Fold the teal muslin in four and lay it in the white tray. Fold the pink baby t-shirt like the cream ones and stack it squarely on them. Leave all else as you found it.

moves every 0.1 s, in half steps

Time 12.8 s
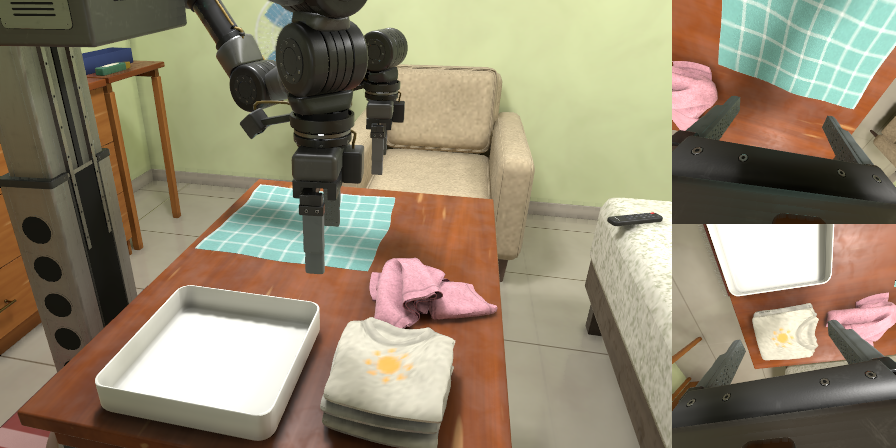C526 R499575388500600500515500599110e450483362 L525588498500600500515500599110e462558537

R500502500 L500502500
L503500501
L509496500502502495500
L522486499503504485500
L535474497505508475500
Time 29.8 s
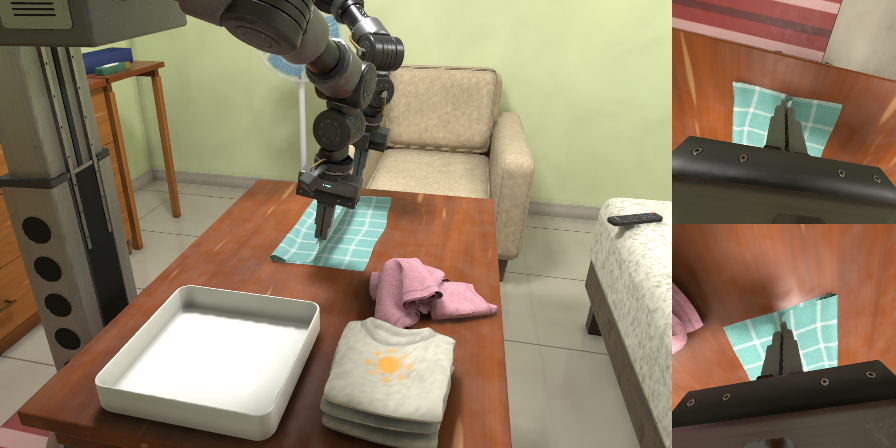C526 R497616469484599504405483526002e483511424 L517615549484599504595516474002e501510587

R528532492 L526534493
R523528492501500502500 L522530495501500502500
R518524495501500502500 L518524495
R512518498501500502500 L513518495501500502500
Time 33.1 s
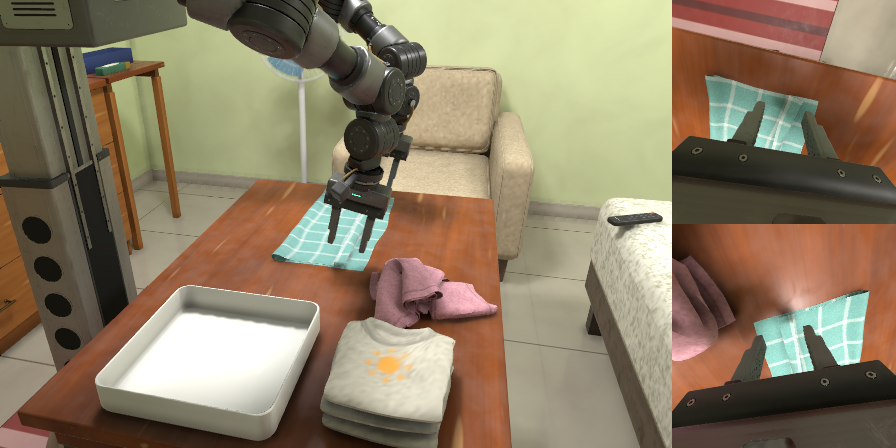C526 R508616466484599504405483526050e483512430 L528617546484599504595517474050e503512575

R501458502495500478500 L499458498493500479500
R500476500497500486500 L499476498495500487500
L500494500
hold
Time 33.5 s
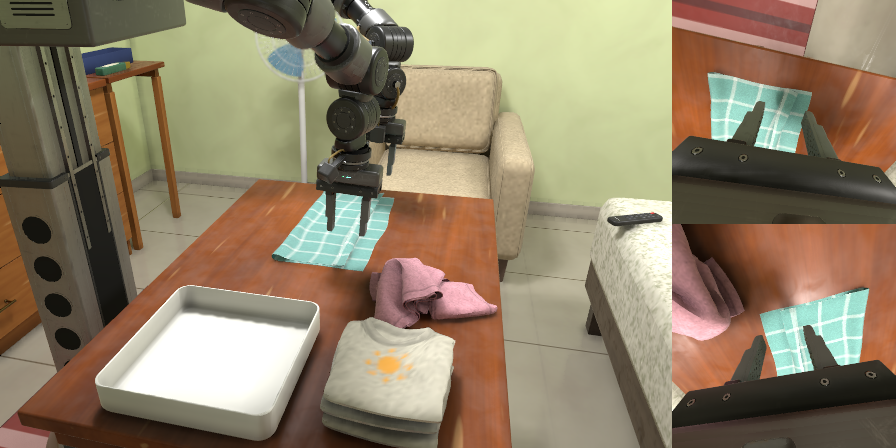C526 R508610466495600501404495526050e484506424 L528611546495600501596505473050e502508585

R502504499
hold
R498502501 L499502498
R500506509 L497506490
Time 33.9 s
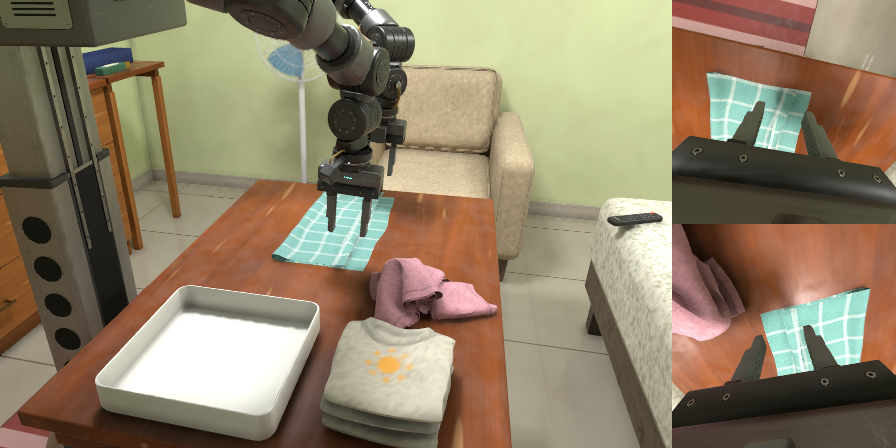C526 R508610466495600501404495526050e484506424 L528611546495600501596506473050e503508585

R503512519 L497512481499500498500
R506518528499500498500 L496518471
R507522535500500496500 L495522464500500496500
R506526542500500496500 L492526459500500496500
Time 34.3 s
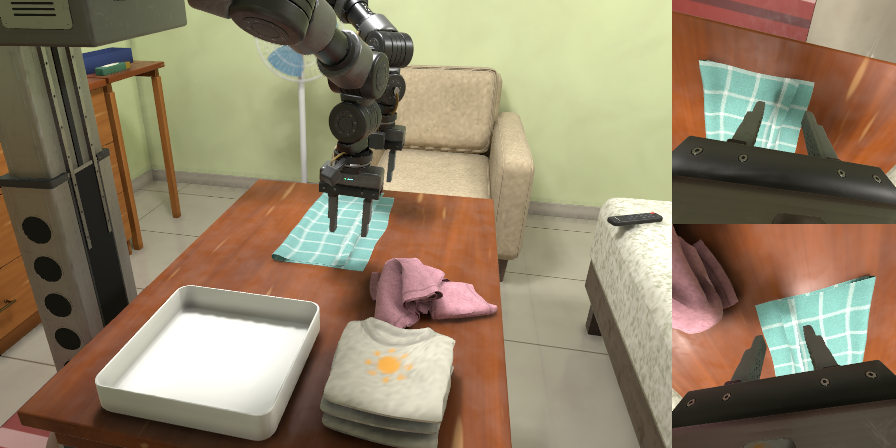C526 R509613472496600501404496526050e484509430 L528614540496600501596504473050e502510581

R507528544500500496500 L489528454498500496500e502510465
R509530547 L491528453498500496500
R508532545498500496500 L492532455500500496500
R505536536498500496500 L493536465
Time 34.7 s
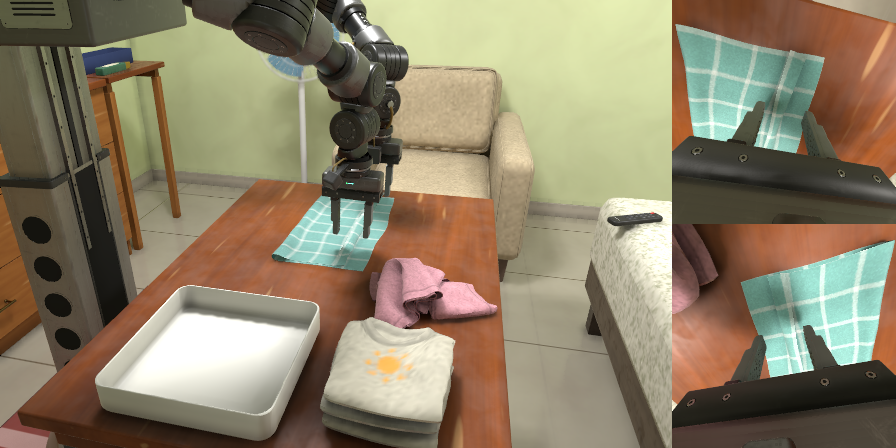C526 R511619481498600500403498526050e482514441 L526619531499600500596501473050e502514573

R504538525 L494538476499500498500
R504534512 L498534488
R500528504 L499528494
R502516499 L502516499
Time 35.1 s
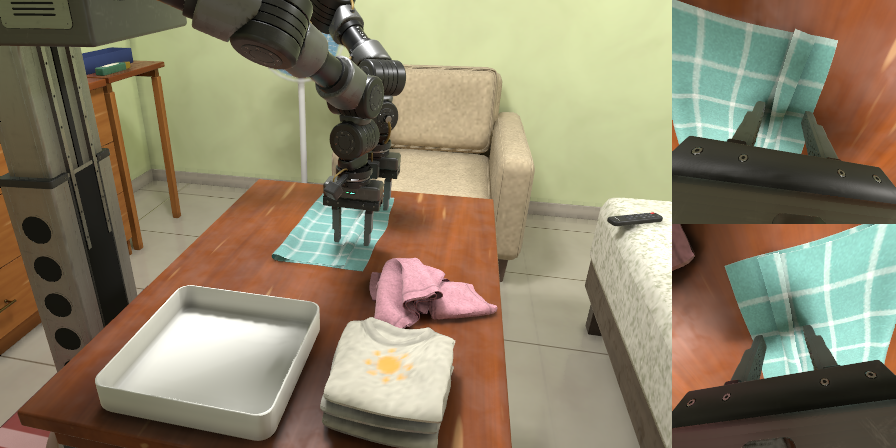C526 R511626484499600500403499526050e480520448 L525626527499600500596501473050e500519568

R500508500
hold
hold
R504502498 L502502499
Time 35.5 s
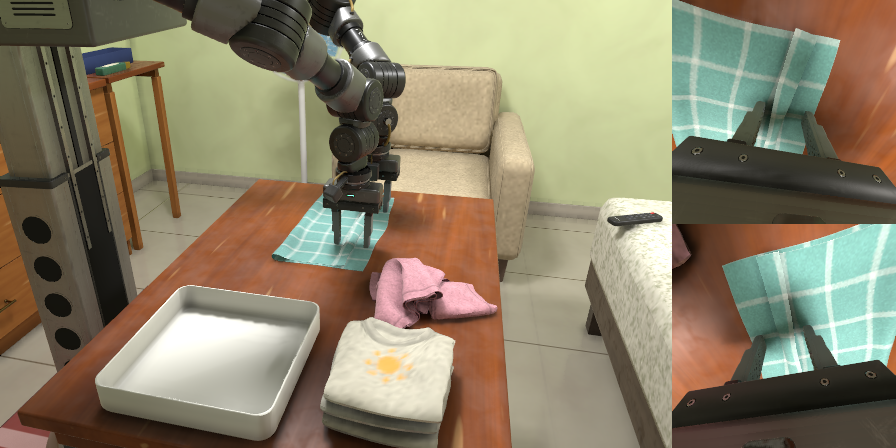C526 R511627484499600500403499526050e480520448 L525627528499600500596500473050e500520568

R507502496501502497500 L506502499
R512502496 L510500497
R513502495 L513500495
R514502497 L515500494
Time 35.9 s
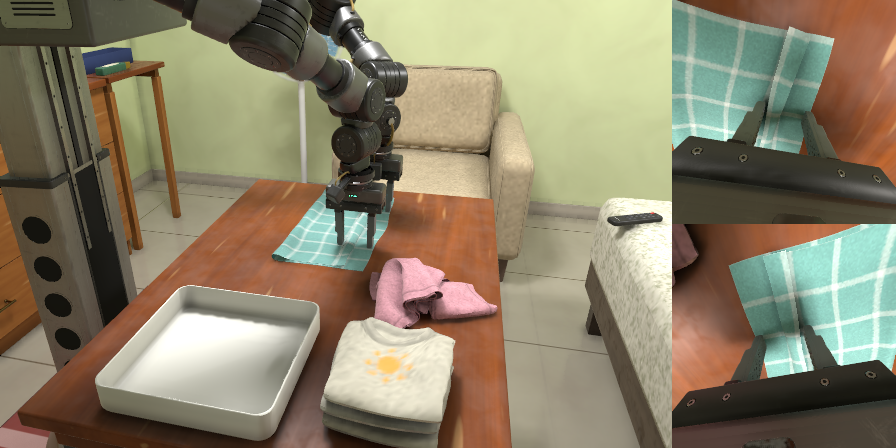C526 R513626483500600500404500527050e480520448 L527626527499600500596500473050e500520566

R516500496 L516500496
R516498496 L516496496501500497500
R516494496 L514494497
R514494497 L514494497
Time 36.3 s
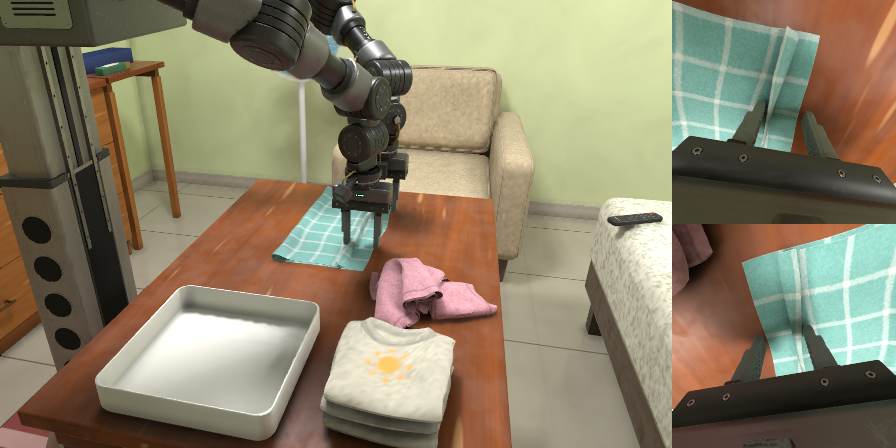C526 R516625482500600500404500527050e480520450 L530625526501600500596500473050e500519564

R514494497 L513494495
R516494496 L515494494
R516496496 L516496496
R516498496 L516496496
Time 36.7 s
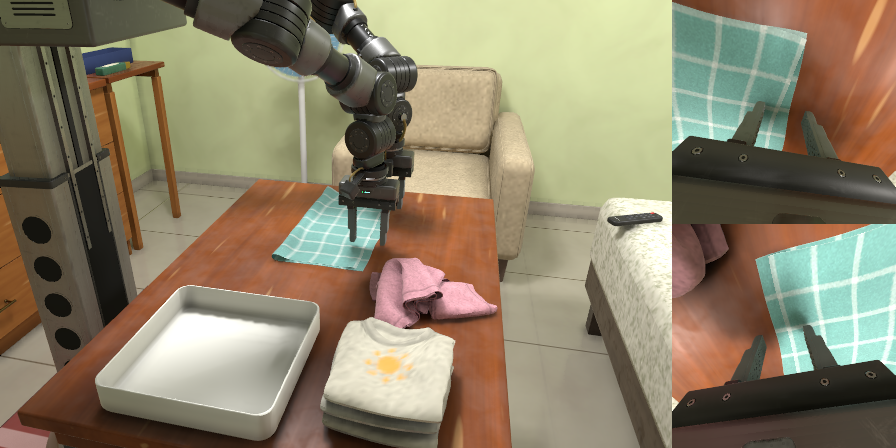C526 R520624482500600500404500527050e480519451 L533624525500600500596500473050e501518562

R516500496 L518498495
R516500496 L518500495
R518502495 L518502495
R518506495 L518504495
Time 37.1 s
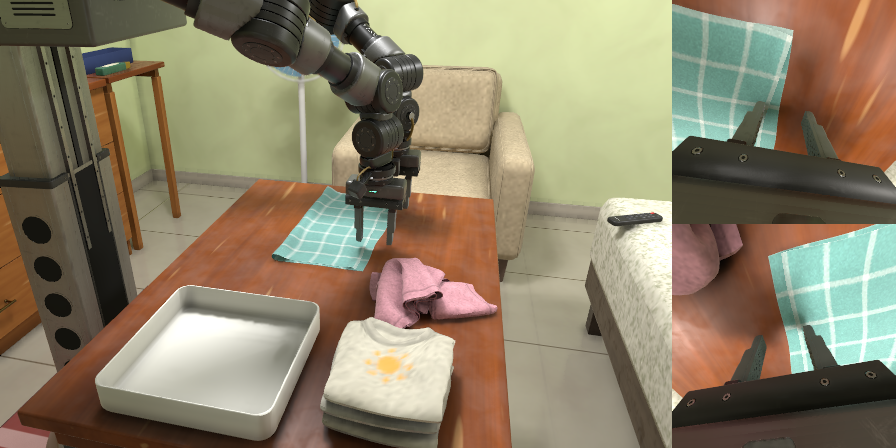C526 R523623481500600500404500527050e479519454 L537623525500600500596500473050e500518558

R516506496 L515506494
R516506496 L514506497
R516506496 L513506495
R513506500e495502521 L512506496
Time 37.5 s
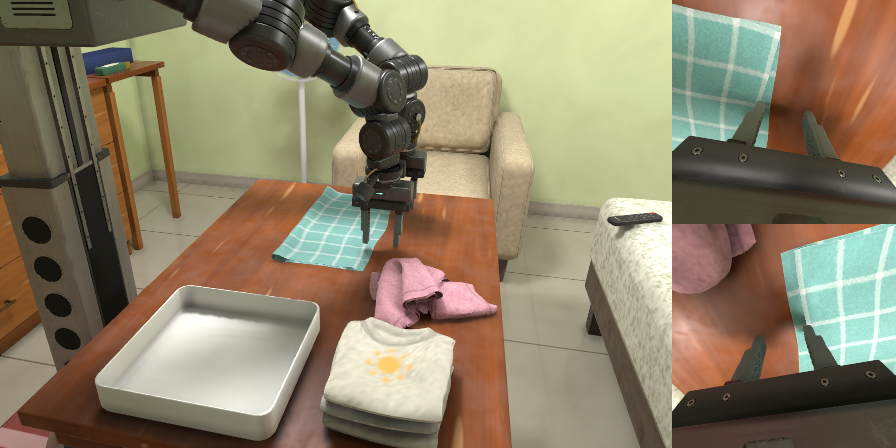C526 R526624480500600501404500527050e477522460 L540624524500600500596500473050e499519553

R511506499e498500513 L508506498
Re499498507 L506504499
hold
hold
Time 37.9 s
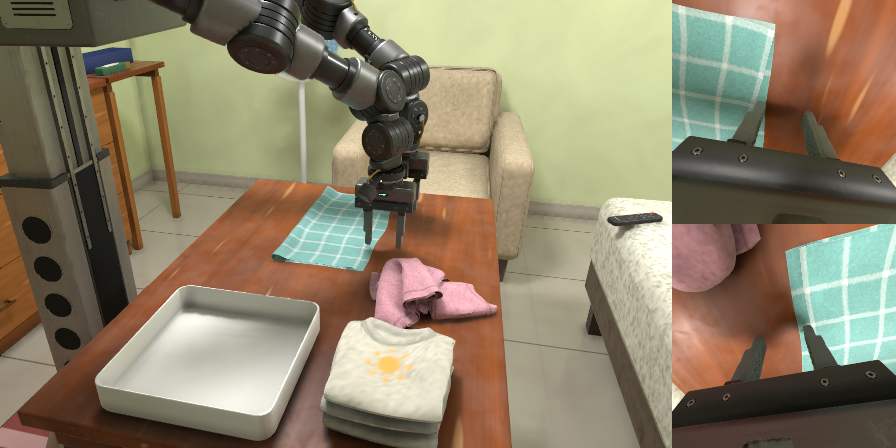C526 R527624479500600500404500527050e475523462 L541624523500600500596500473050e499520551

hold
hold
hold
R505504502
hold
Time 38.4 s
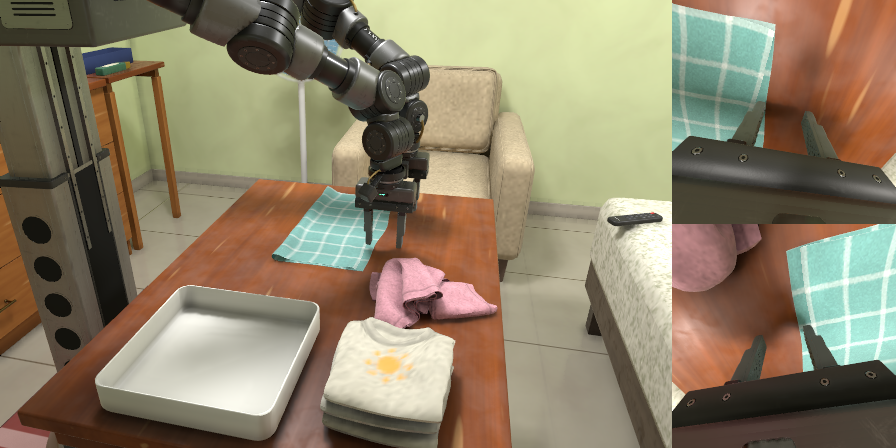C526 R527624479500600500404500527050e475523463 L541624523501600500596500473050e499520551

hold
R502504504
hold
R501502502500502500500 L500500500
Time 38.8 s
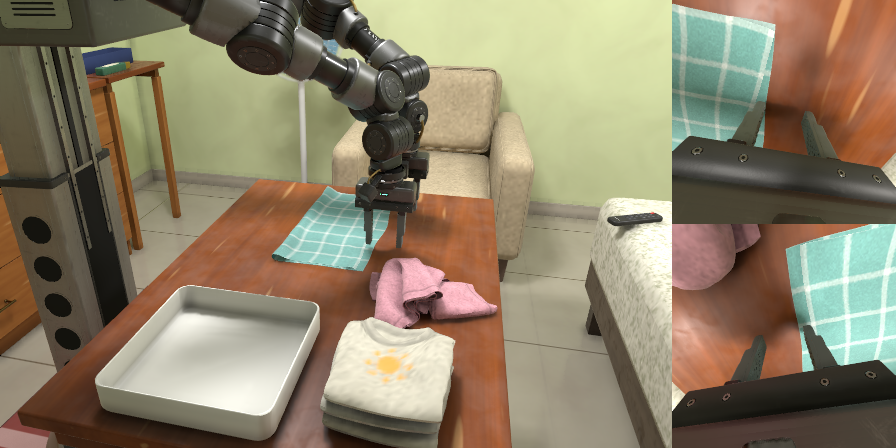C526 R527624480500600500404500527050e475524464 L541624523501600500596500473050e499520551

R496494500500508500500 L500492500498504501500
R488482504500514500497 L500480500498510501500
R481470508498520501500 L496470497500516500500
R473466510498524501500 L495466496501520502497
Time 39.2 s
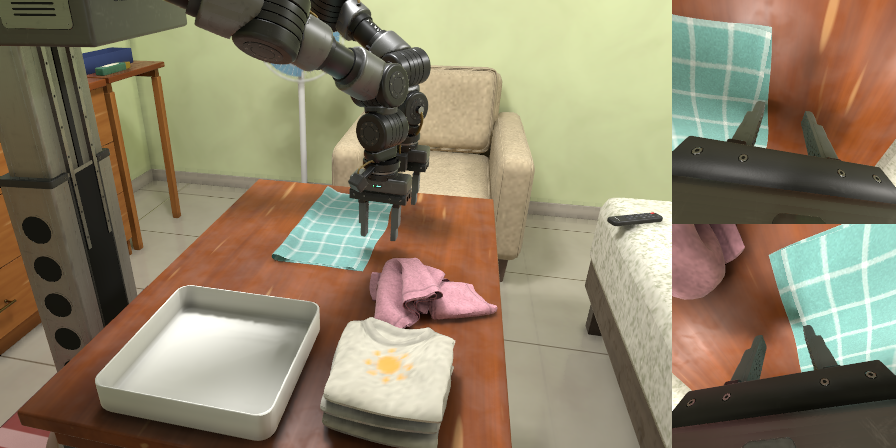C526 R524619481501600499408501538047e479519455 L540619523500600500594500465050e501516555

R466468513500528500500 L491470496501526502500
R463474515501532502500 L489474492500530500500
R461480516501534502500 L487482489500534500500
R459486517501534502500 L488486486500534500500
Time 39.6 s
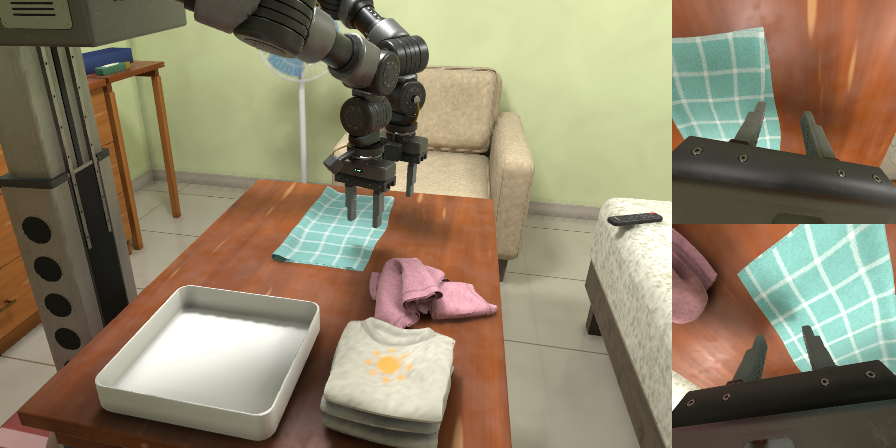C526 R516614484501600500419501558047e482515445 L538614521500600500584500445047e503511558

R458490515501534502500 L485490485500534500500
R461494516500532500497 L487490484500534500497e508470498
R461494516500532500500 L485494485501534502500
R460494519500532500496 L485494485501536502500
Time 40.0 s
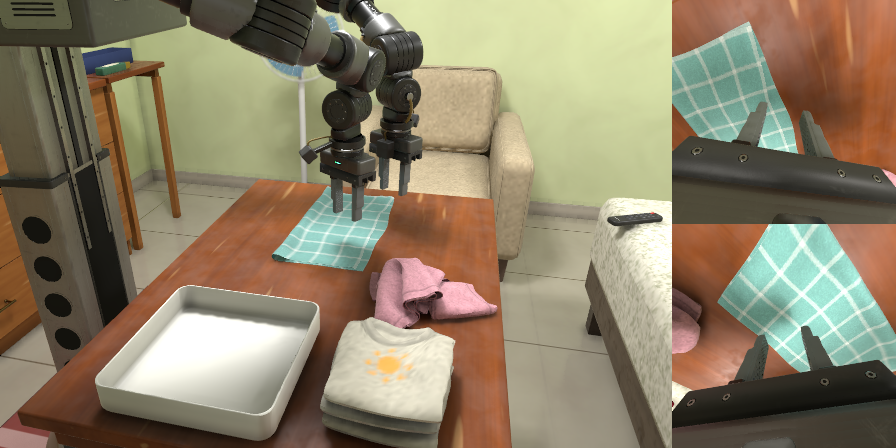C526 R508611488500600500435500576043e482517440 L535611518500600500567501426044e504507557

R462496518500532500500 L485496485498536501500
R466500520501532502500e497504499 L486498487498534501500
R467500522501532502500e501496506 L486500487500534500500
R468500526500532500500e504490512 L484498483500534500500
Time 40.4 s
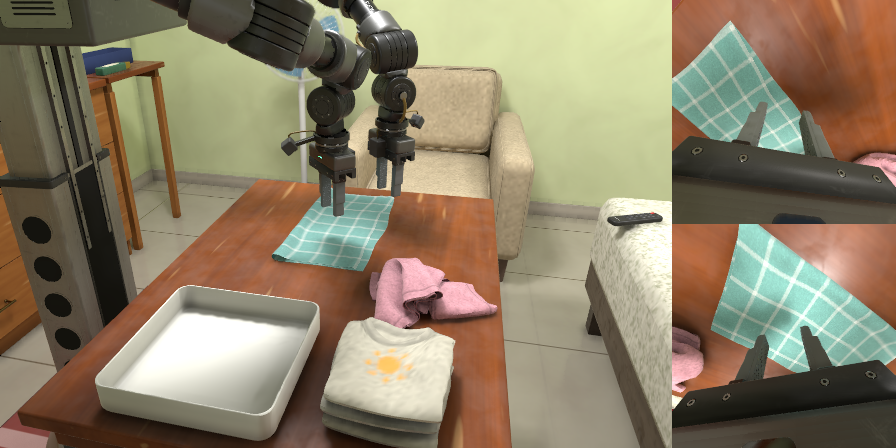C526 R500611492500600500455500589043e481519440 L532611515499600500546500411044e505504555

R471502527500534500500e501498515 L484500483500534500497
R472502528500534500497 L484502483500534500500
R474504532500534500500 L484506483500534500500
R477506533500532500500 L484506483500534500497
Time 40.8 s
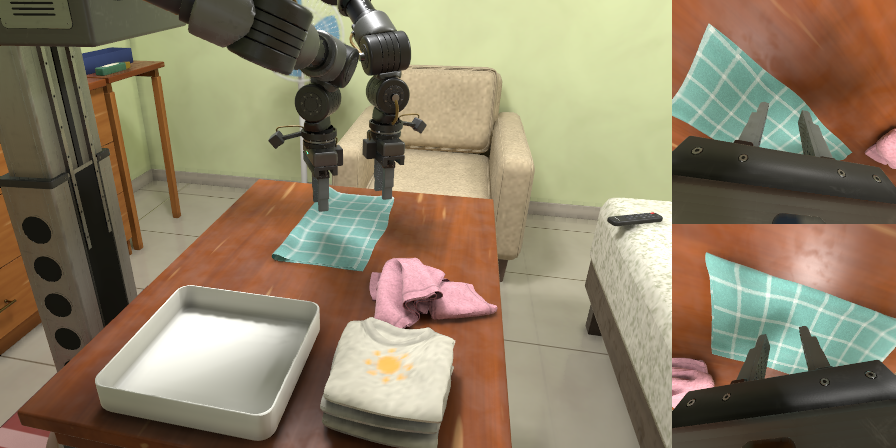C526 R494611498500600500479500598040e480521444 L528611512499600500522500402040e505503553

R478510536500534500500 L484508483500534500500
R482510539500534500500 L483510484500534500500e498500496
R483514541500534500500 L482512483499534498500
R487512539500532500500 L484512483500532500500
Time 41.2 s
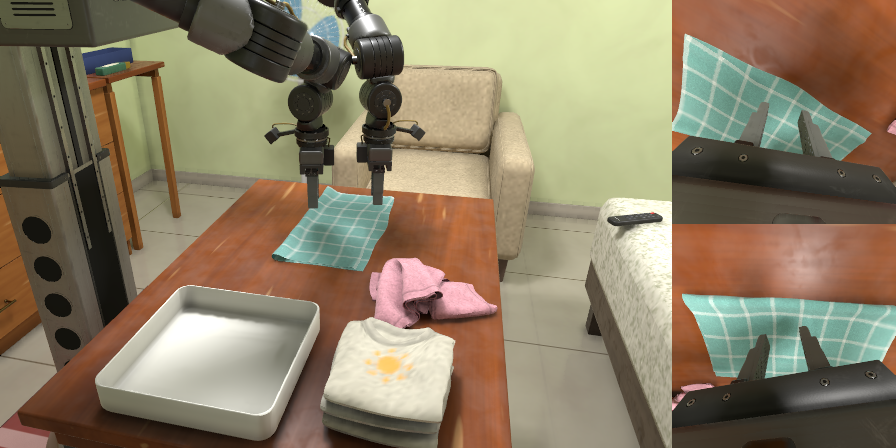C526 R491613506500600500504500600040e477525450 L525612508500600500497500400040e504504550

R491510525500520500500 L490510490500520500500e498508501
Le498522517
Le497528524
R500502500500500500500 L502502499e495526521
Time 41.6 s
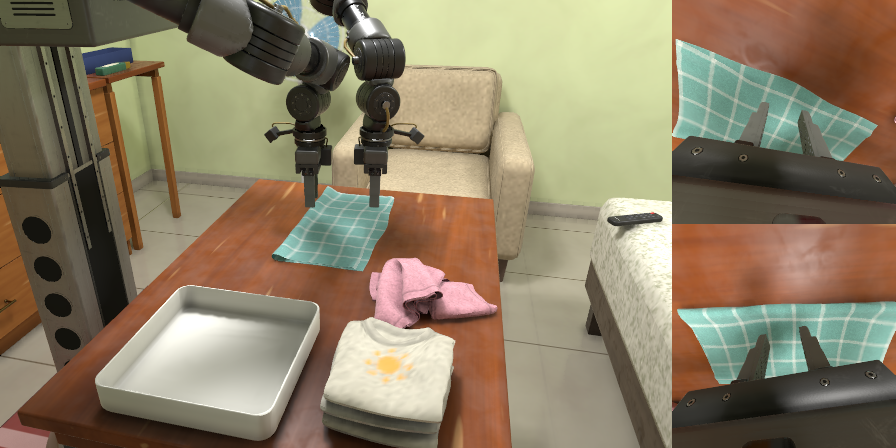C526 R490613508500600500509500600040e476526454 L524613507500600500491500400040e503508552

Le494528519
R498506505500504500497 L499506498500504500500e494524514
R492514520500516500500 L491514491500518500500e494518501
R489528531500526500500 L488526486500526500500e492518489
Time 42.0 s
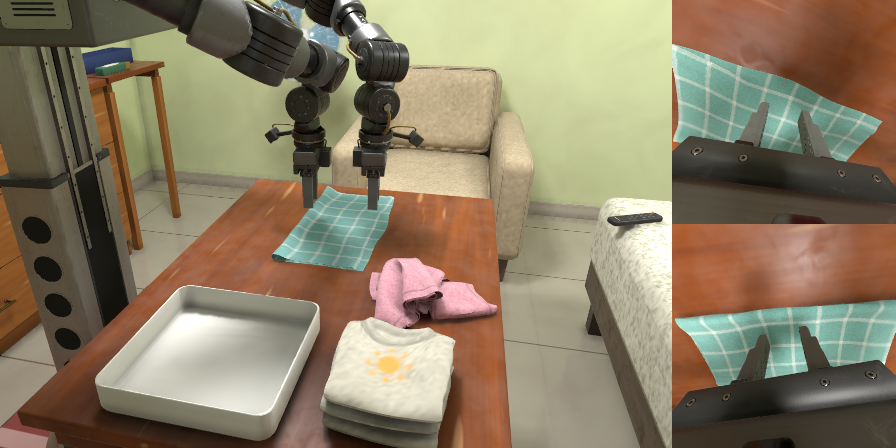C526 R489615511500600500517500599037e475527455 L523615506500600500483500401040e501514554

R490544528500524500500 L489544488500524500500
R494552519500516500500 L492554493500516500500
R498548508 L495550496
R499538503e484522504 L500538496
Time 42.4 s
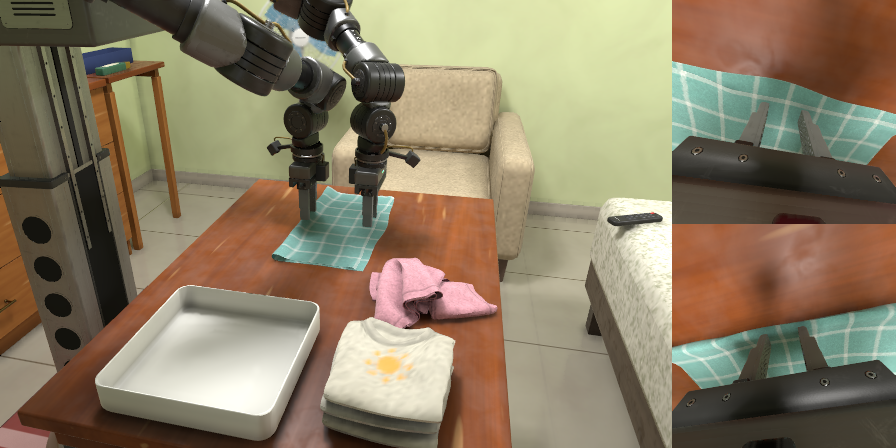C526 R488625514500600499527501596037e471532462 L521624505499600500474500403040e498521549

R500522500 L499520498
L500508500
hold
R500502500
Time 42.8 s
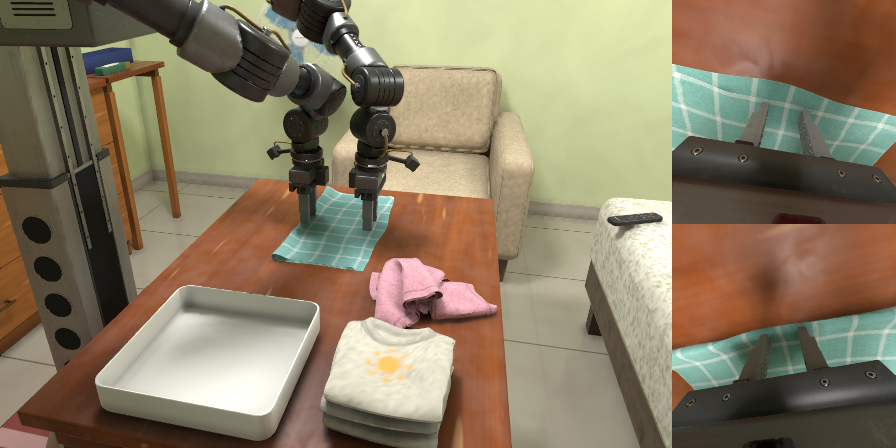C526 R488626514500600500527501596037e469534462 L521626505500600500474500403040e497522548

hold
R502504499 L500504500
R500508500 L500508500
R500508500 L500508500
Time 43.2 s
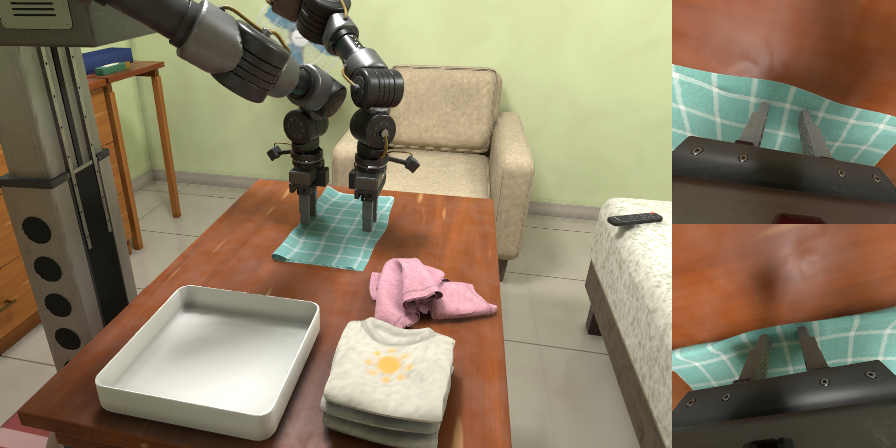C526 R488627514500600500527500596037e469534462 L521627505500600500474500403040e497522548

R500508500 L500508500
R500508500 L502508499
R500508500 L501508497
R500508500 L501506497500500500497
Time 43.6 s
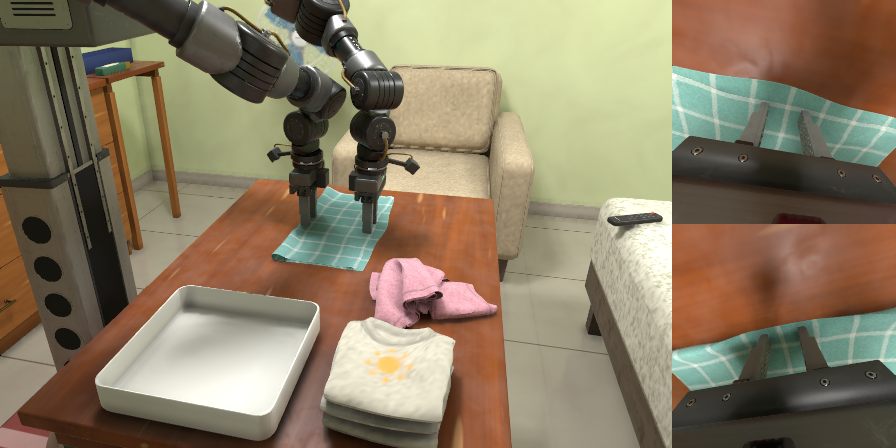C526 R488627514500600500526500596037e469535462 L521627505500600500474500403040e496523547

L500508500
hold
L500508500
R500510500
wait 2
R500508500500500500496 L500508500500500500496
hold
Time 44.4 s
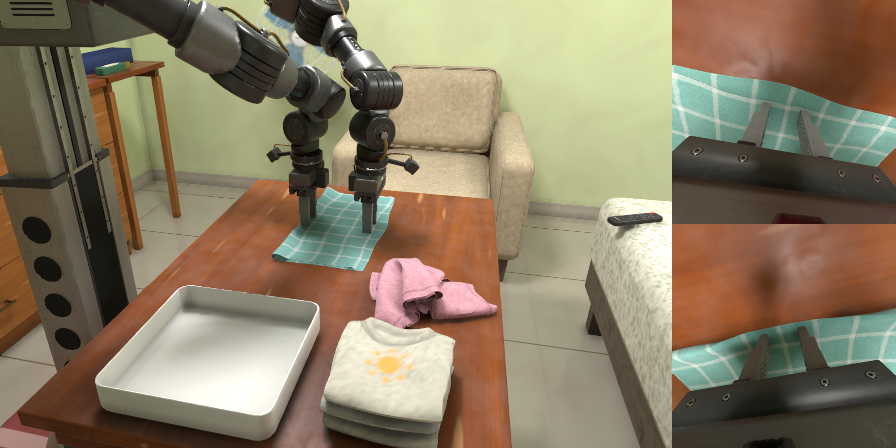C526 R488627514500600500526500596037e469535462 L521627505500600500474500403037e496523547

hold
hold
R500508500500500500495 L500508500500500500495
hold
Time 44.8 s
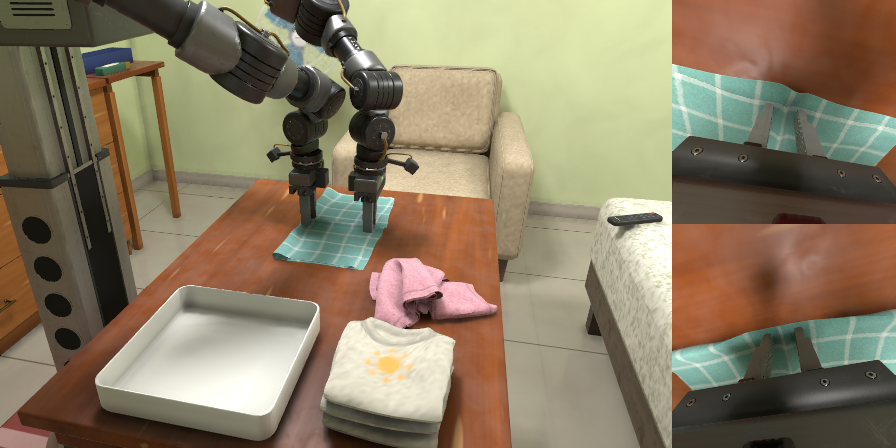C526 R488627514501600500526500596029e469535462 L521627505500600500474500403029e496523547

hold
hold
R500508500500500500494 L501508502499500503495
hold
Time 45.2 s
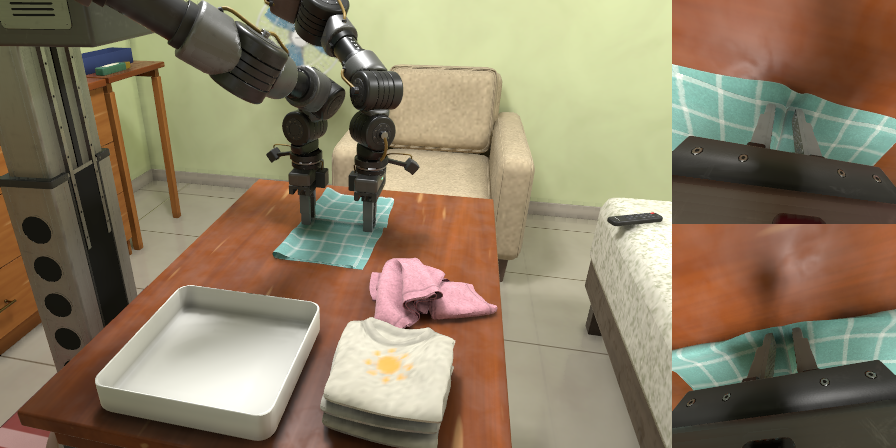C526 R488627514501600500526500596023e469535462 L521627505499600499474499403024e496523547

hold
hold
R500510500499502503495 L500508500500500500495
hold
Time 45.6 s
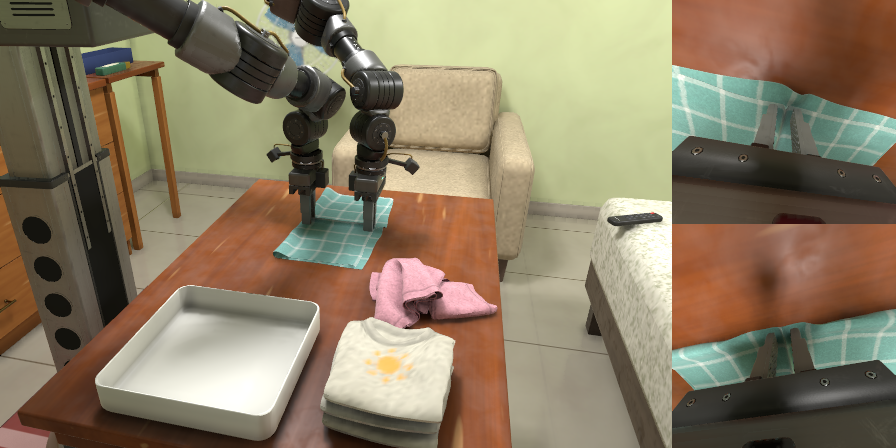C526 R488627514500600500527500596019e469535462 L521627505500600500474500403019e496523547

R500508500500500500500
L502510499
R501508497500500500495 L502508499500502500495
hold
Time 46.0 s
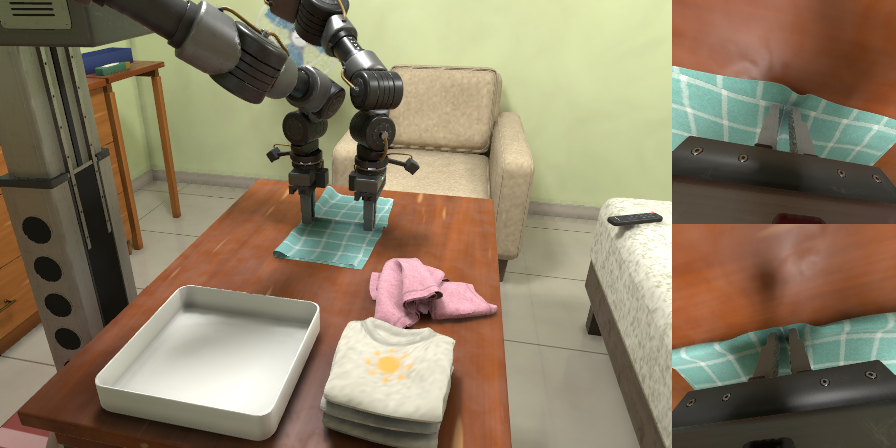C526 R488627514500600500527500596014e469535462 L521627505500600500474500404014e496523547

L500508500500500500500
R500508500
R500508500500500500493 L500508500500500500493
R500508500500500500493 L500508500500500500493
R502510499500500500495 L500508500500500500495
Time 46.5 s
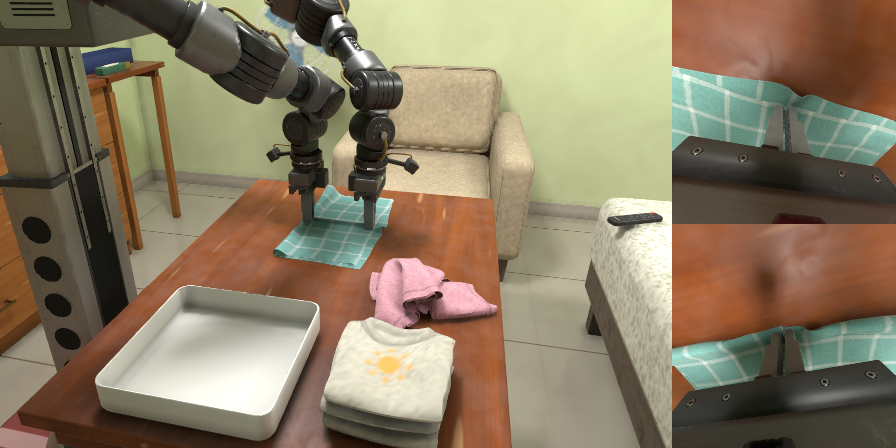C526 R488627514501600500527500596005e469535462 L521627505500600500474500403005e496523547

hold
R502508499
L502510499
hold
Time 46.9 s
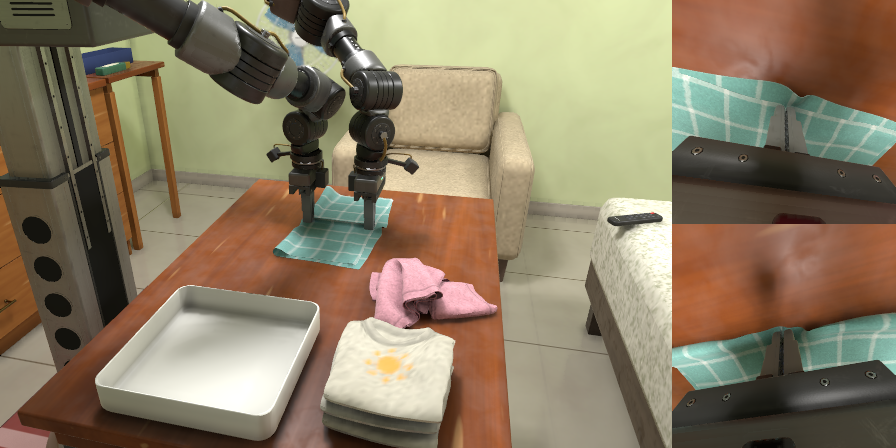C526 R488627514501600500526500596002e469535462 L521627505500600500474500403002e496523547

L500508500
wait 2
R499510498
hold
R501508497
hold
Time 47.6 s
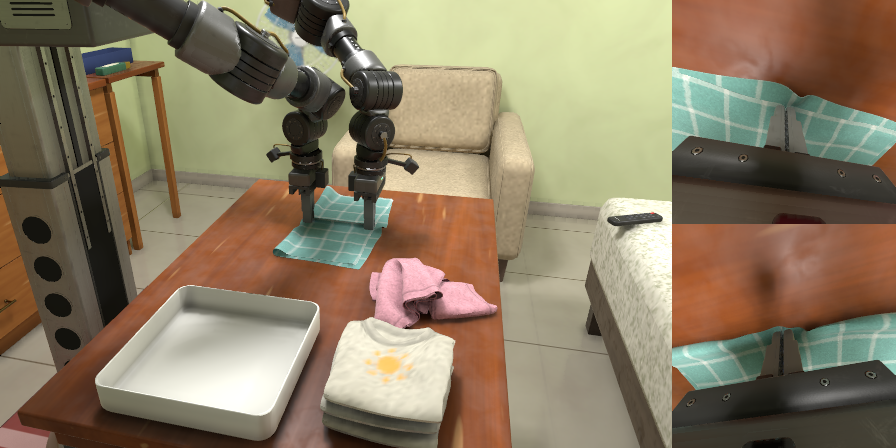C526 R488627514501600500526500596002e469535462 L521627505500600500474500403002e496523547

hold
hold
R500510500
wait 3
R500504500 L502504499
R502498499 L502498499
R502488499 L502488499e506492515
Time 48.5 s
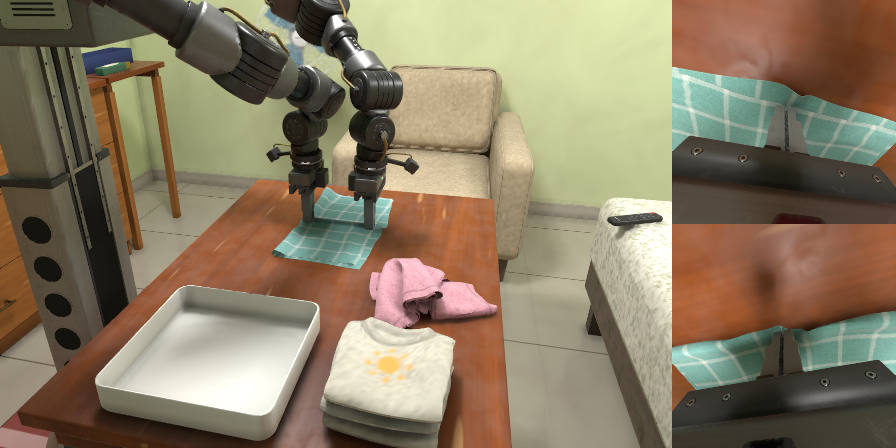C526 R488627514501600500527500596002e469535462 L521627505500600500474500403002e496523547

R500478500 L500478500e509490520
R500474500 L501474502
R500474500 L501474502
R500474500499500503500 L500476500
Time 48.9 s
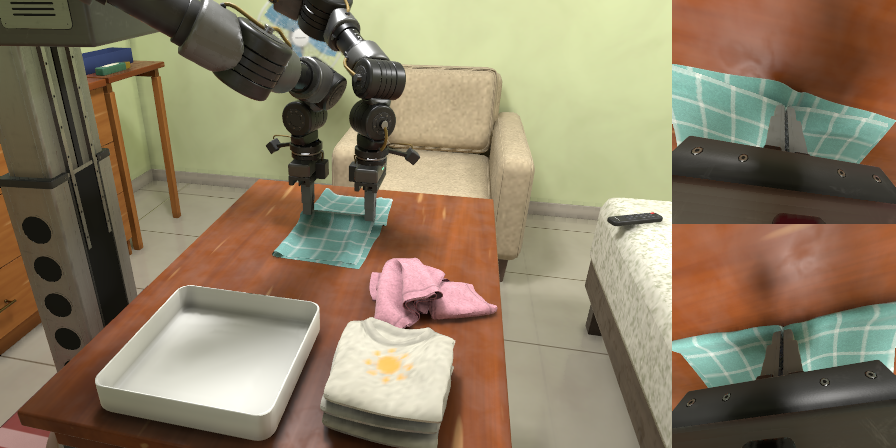C526 R488621514501600500527500596002e471533460 L522621505500600500474500403002e498521551

R500478500 L500478500501500502500
R501482502 L502482499
R501488502 L500488500
R500494500 L499496498
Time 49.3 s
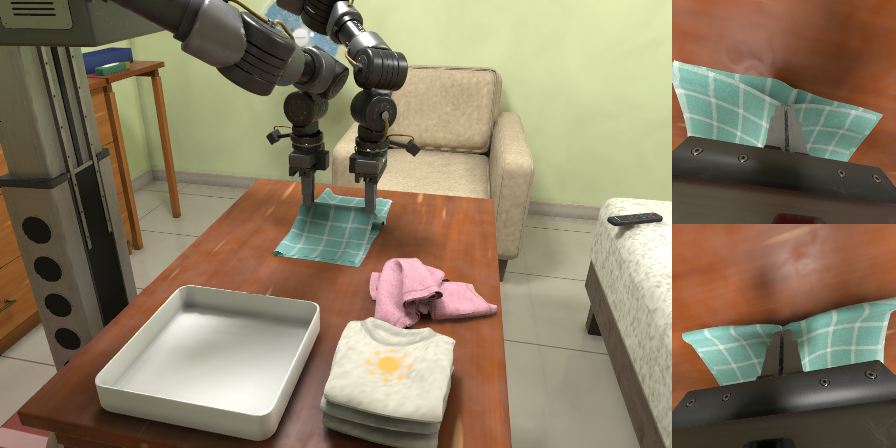C526 R488617514499600500527500596002e472531460 L522617505500600500474500403002e499518552

hold
hold
L500502500
hold
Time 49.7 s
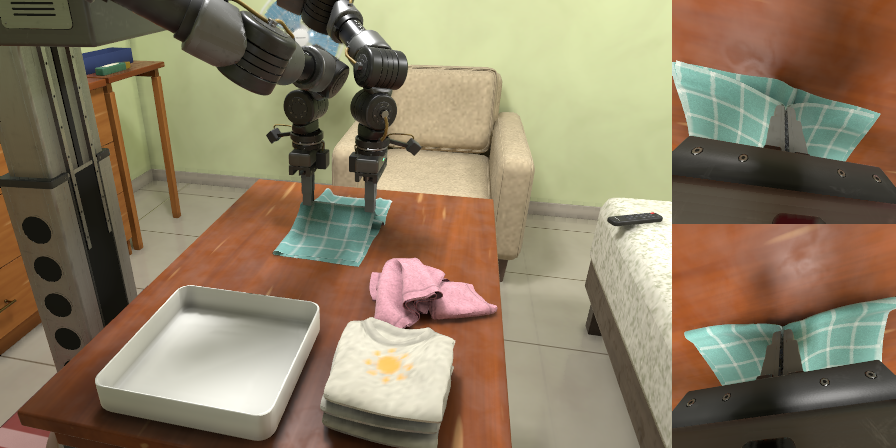C526 R488617514499600500527501596002e472531460 L522617505500600500474500403002e499518552

hold
hold
R498502501
hold
R498502501
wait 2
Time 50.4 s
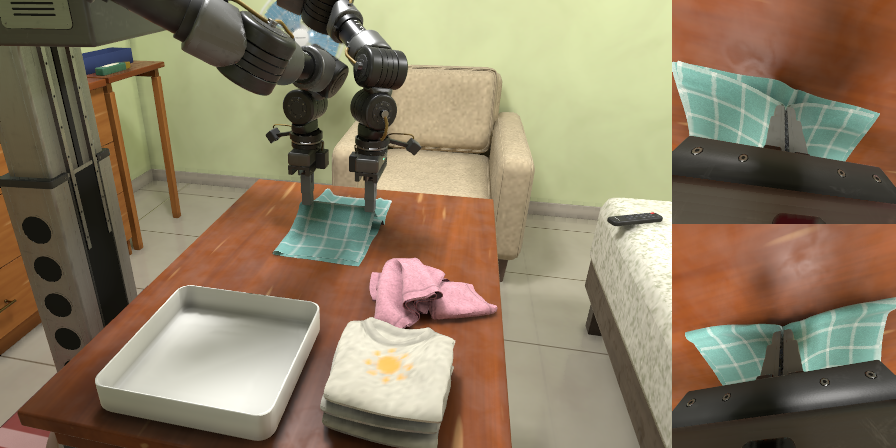C526 R488617514499600500527501596002e472531460 L522617505500600500474500403002e500518552

hold
Le500502504
Le496514509
Le491524514
